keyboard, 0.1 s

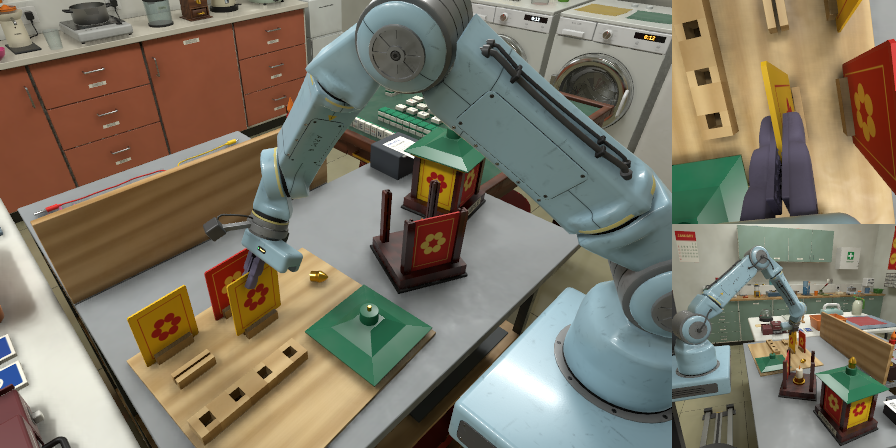R -157 531 557, -37 86 -35, -72 -3 69, 2. Base. Camera 665, -1 60 80, 100 2 0

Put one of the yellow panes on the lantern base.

> d2 r18 w1 q1 x2
